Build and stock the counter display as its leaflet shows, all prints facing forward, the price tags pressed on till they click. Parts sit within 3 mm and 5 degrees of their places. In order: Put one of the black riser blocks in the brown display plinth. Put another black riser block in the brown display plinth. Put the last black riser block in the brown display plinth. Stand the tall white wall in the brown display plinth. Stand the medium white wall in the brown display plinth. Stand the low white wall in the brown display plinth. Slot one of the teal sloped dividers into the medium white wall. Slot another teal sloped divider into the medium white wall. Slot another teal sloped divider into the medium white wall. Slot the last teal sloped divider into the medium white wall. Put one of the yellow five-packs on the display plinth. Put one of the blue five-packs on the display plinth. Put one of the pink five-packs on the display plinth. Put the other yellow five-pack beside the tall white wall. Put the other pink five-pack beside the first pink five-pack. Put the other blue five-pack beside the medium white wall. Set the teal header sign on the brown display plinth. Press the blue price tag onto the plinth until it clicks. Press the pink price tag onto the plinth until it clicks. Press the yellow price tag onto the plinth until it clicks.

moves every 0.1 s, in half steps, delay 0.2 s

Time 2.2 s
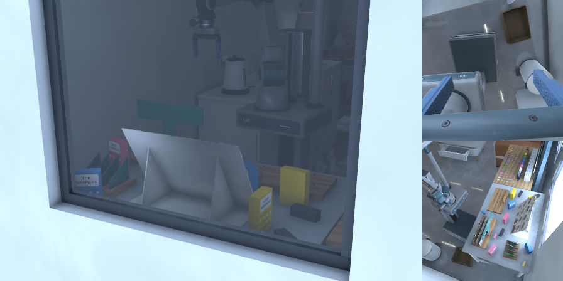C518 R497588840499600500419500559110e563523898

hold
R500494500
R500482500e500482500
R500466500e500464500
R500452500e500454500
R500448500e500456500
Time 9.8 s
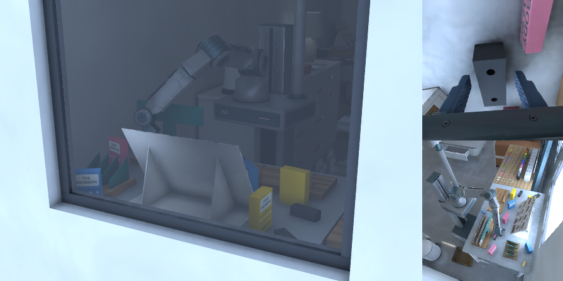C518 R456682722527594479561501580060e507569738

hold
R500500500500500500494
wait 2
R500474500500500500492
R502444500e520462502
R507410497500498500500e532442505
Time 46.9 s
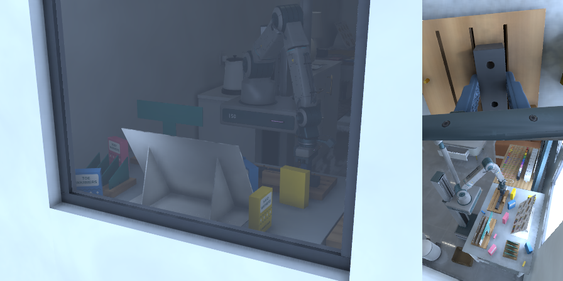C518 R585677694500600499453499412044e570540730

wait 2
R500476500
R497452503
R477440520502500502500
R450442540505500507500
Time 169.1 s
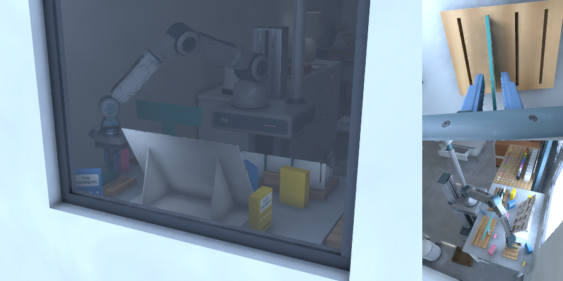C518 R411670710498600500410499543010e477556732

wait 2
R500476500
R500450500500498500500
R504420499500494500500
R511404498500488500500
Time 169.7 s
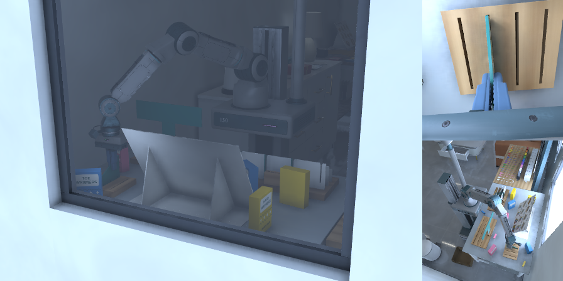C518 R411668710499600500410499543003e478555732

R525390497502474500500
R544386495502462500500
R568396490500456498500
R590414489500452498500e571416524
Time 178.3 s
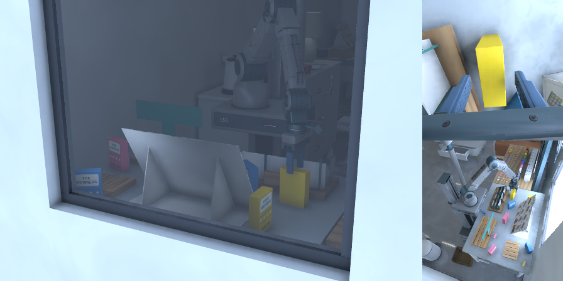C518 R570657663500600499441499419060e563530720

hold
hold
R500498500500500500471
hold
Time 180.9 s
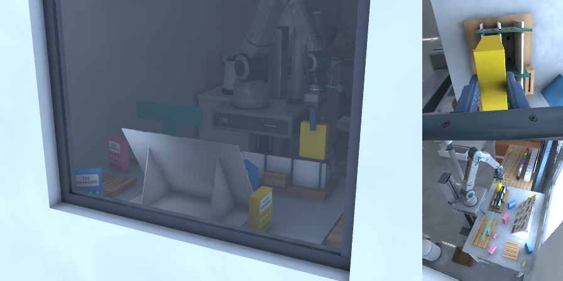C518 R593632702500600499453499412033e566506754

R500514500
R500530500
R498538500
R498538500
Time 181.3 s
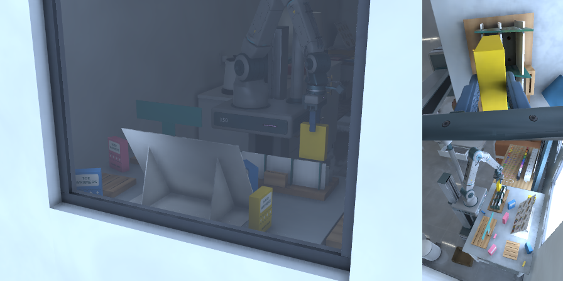C518 R592634702500600499454499411033e567507753

R498542502
R500546500
R500548500
R500548500
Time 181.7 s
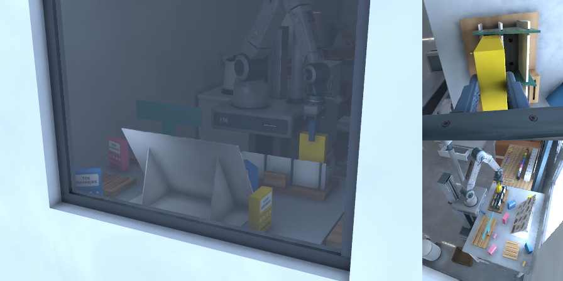C518 R592643702500600499453499411033e570510747

R500542502
R500530500
R500516500
hold
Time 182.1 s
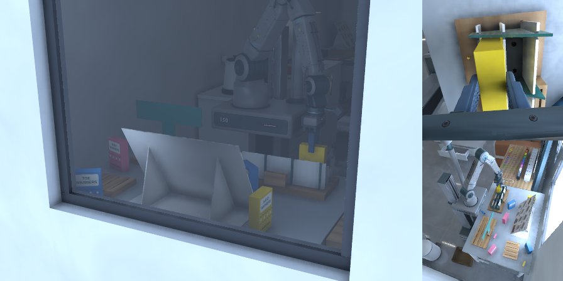C518 R592653702500600499454499411033e574516740

hold
hold
R500500500500500498512
hold
hold
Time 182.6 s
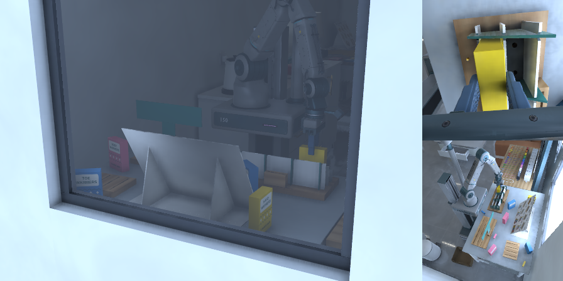C518 R592654702500600499454499411033e574517739

hold
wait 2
R498476500
R496452499500502500500
R477434493500508500500
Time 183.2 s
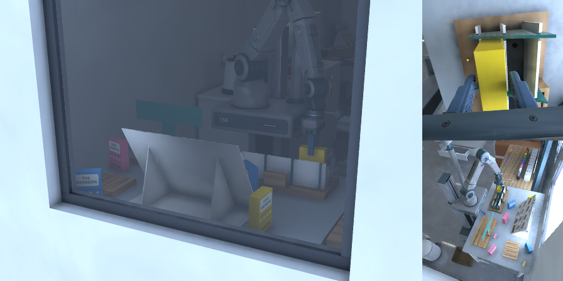C518 R592654702501600499454499411045e574517739

R455434482500514500500
R424456465500524500500e461478518
R397482455502534500514
R386504451502540500500
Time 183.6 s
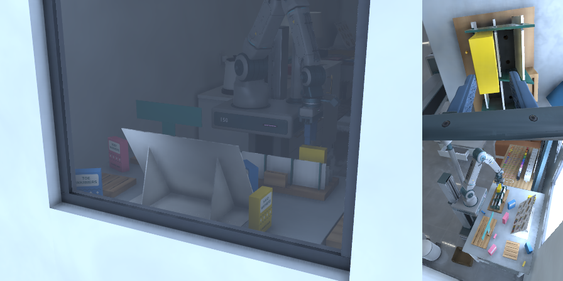C518 R588642700501600499449499414045e567510746

R384514450500544502500
R383520452500544502500
R385524453500544500500
R386528451500542500500
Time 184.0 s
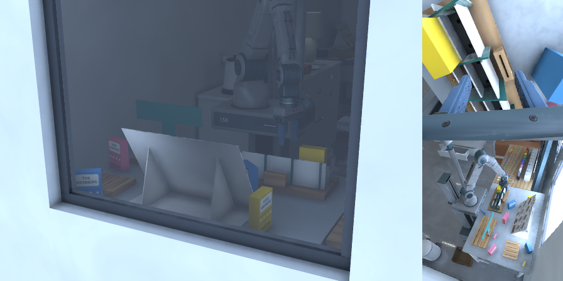C518 R564641690500600499427500432059e559511742

R393530454498536502500
R414532463498526502500
R438532474500514500500
R468520485500506500500
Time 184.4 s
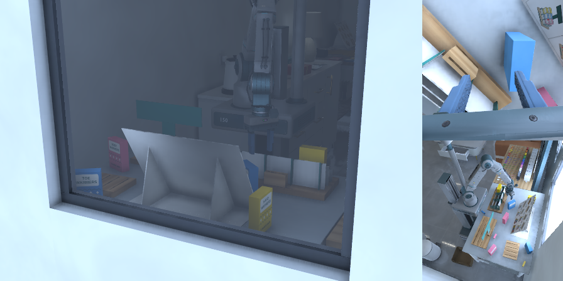C518 R541647680500600499410499457059e549517732

R491508496
R500500500
hold
hold
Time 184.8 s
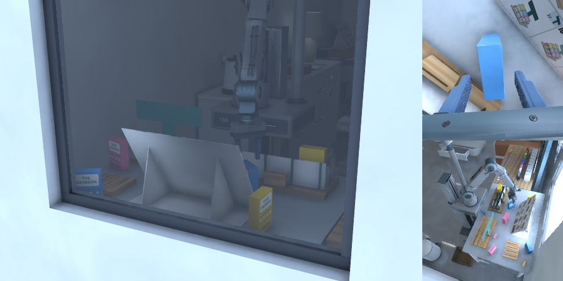C518 R532651677500600499407499463059e545521726

hold
R500520500
R500542500
R500544500
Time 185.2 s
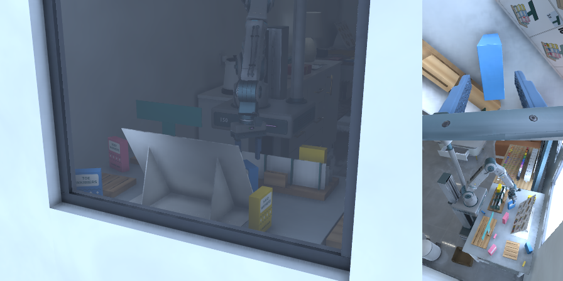C518 R532651677500600499407499463059e545521726

R500532500
R500516502
hold
hold
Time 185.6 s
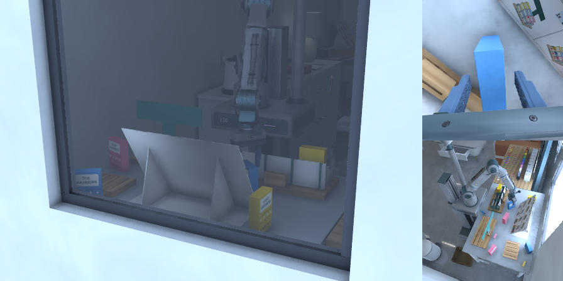C518 R532659677499600499407499463059e544526722

R500500500500500500472
R500500500
hold
hold
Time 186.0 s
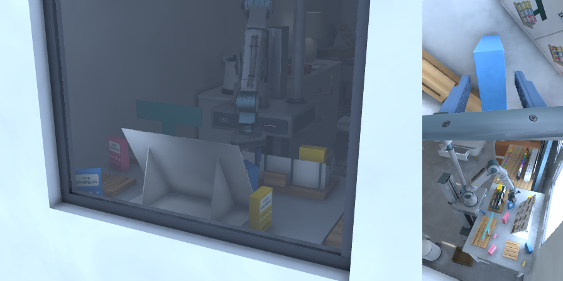C518 R532660677500600499407499463045e544526721

hold
R500498500500500500497
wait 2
R500500500
R500496500500500500496
R500476500500504500500
R502450502500512500500
R503422505500534500505e531456548
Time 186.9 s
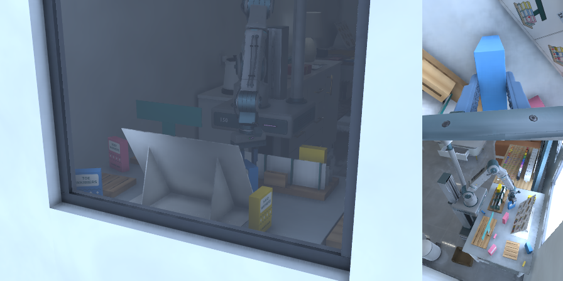C518 R532659677499600499407499463033e544526721

R504406509500560500500
R510404512500574500500
R512412519500576500500
R516424528500578498500
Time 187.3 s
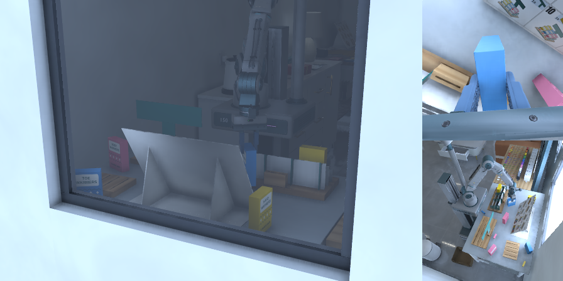C518 R533642678499600499400499494033e549517731

R521434535500578498500
R525446544502578500500
R530458551502578500500
R533472556500578500500
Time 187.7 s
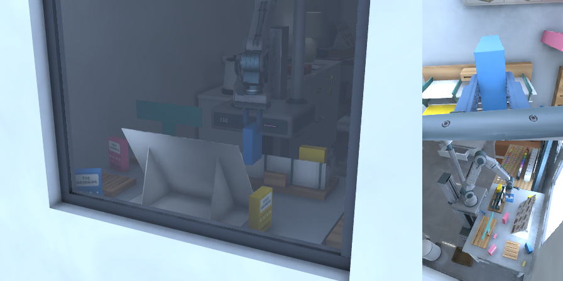C518 R537626684500600499413501549033e556509745

R536484561500578500500
R539496564502578500500
R543504565502578500500
R548510562500580498500e515490544
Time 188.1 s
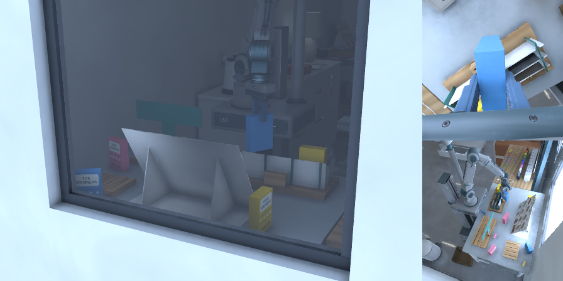C518 R544621697500600499454501589033e559503758

R555516559500580498500
R566524553500578500500
R575530543500574500500
R572534526502556500500
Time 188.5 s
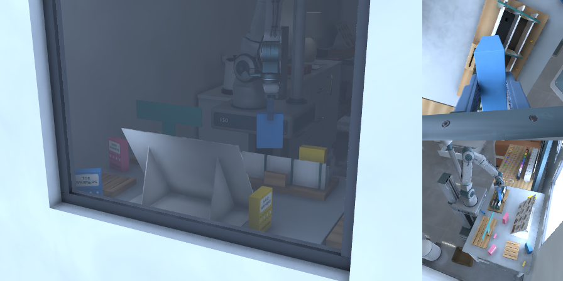C518 R555624710500600499510501599033e562500768

R561532511502536500500
R536520502500518500500
R514506501
hold
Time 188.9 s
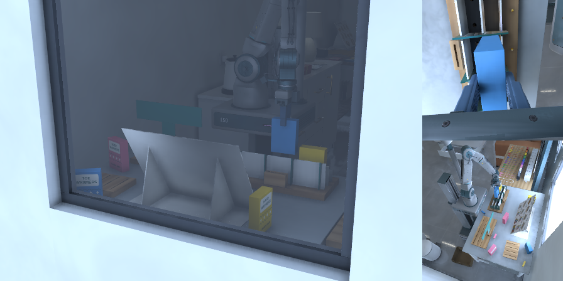C518 R570631714499600500545500589033e572503769

hold
R498516500500502500500
R498530502
R498538500
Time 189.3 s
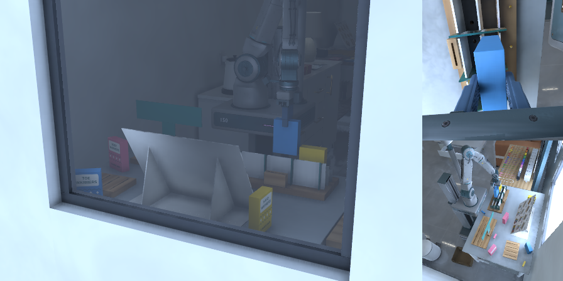C518 R570632714500600500546500589033e573503768

R498538500
R498542502
R498546502
R500550500
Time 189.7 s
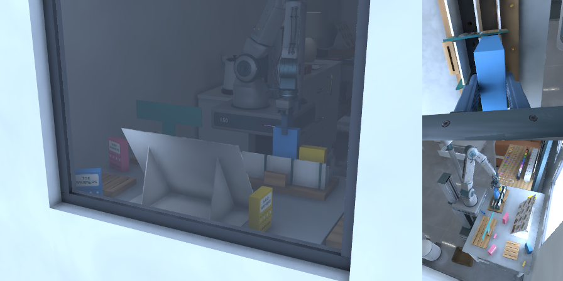C518 R570640714500600500547500588033e577506762

R500550500
R500542500
R498530500
R500514500
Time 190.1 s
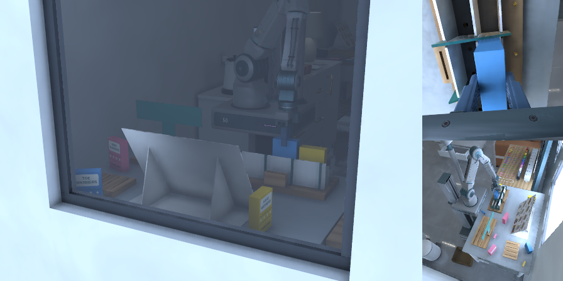C518 R570651714500600500547500588033e579512752

R500504500
hold
hold
R500500502500500500512
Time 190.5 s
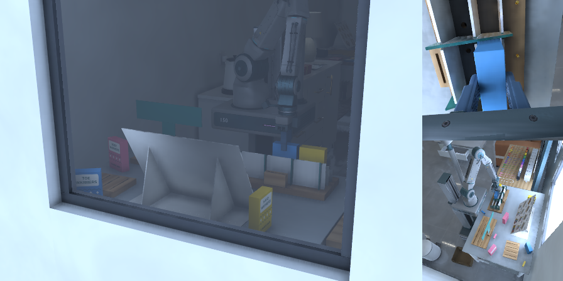C518 R570654714500600500547500589033e579514747

hold
R500498500
hold
hold
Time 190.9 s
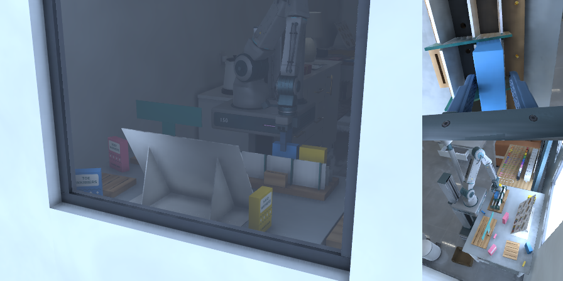C518 R570654715500600500547500589045e579514747

hold
R500476500
R496450499
R475432501
R447428499
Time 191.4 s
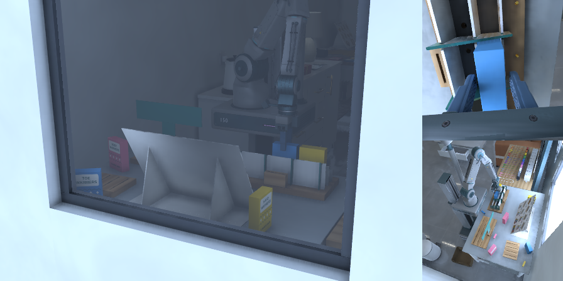C518 R570652714500600500547500589045e579513749

R413442497
R387462500500500500515
R375478500
R371488499
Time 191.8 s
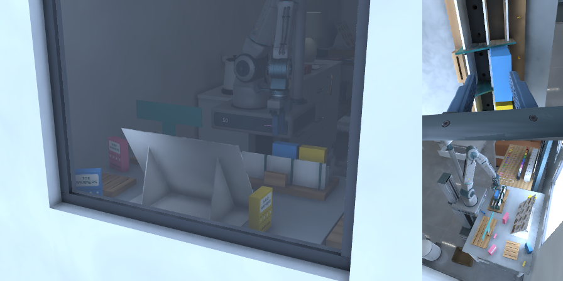C518 R559638714500600499546501589045e571505760

R369494500
R369498500e456508460
R371500503e456512456
R372500505e450514458
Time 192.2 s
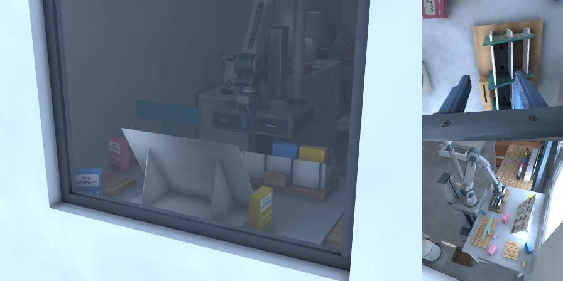C518 R532635714500600499547501589060e558503757

R371500511e441516463
R372498515500502500500e435516468
R373498521499504496500e426518472
R376500526496506491500
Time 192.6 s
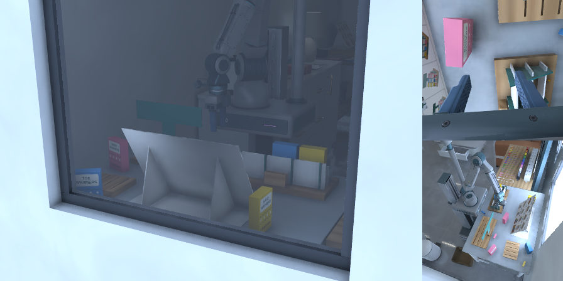C518 R504635716500600499546500589060e547506748

R378500533490510488500
R381498538489512483500
R384498544486514481500
R385498549484514478500
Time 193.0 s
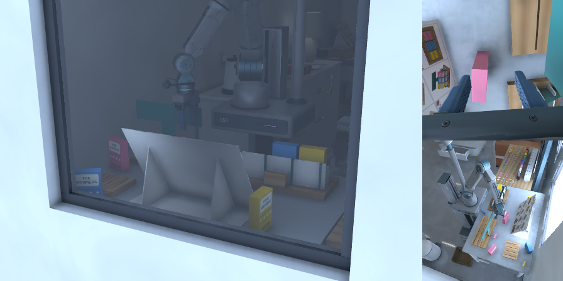C518 R478634721506600496550500586060e529510743

R388496555484516478500
R389496558482516478500
R391498558482516480500e388556525
R389502560482516480500e389564531
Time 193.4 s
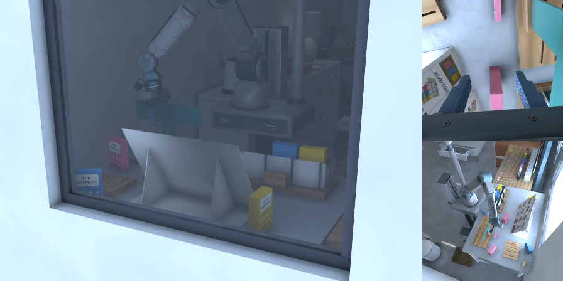C518 R453634732521597485559500581060e506517744

R391510558481516482500e389572541
R393518559481514484500e390580552
R400538554483512484500
R412556546486512487500
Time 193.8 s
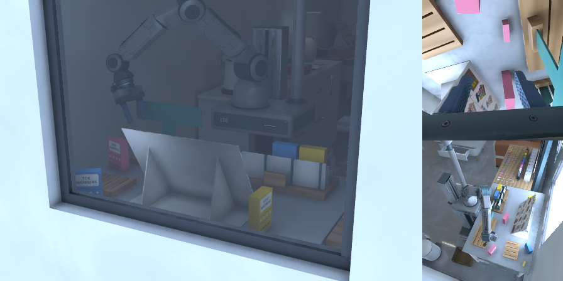C518 R430634744533590470568500573060e482531751

R440568532491508492500
R468564516
R489540504498502502500
hold
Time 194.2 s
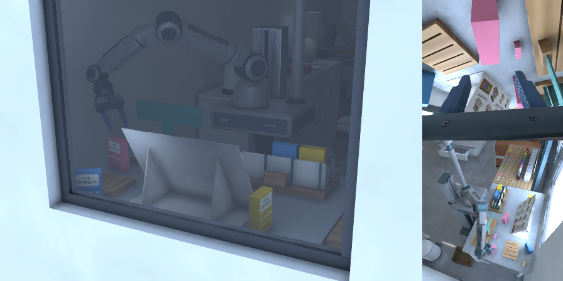C518 R412645755539582459573500568060e462550762

R500502500
hold
R500500498
hold
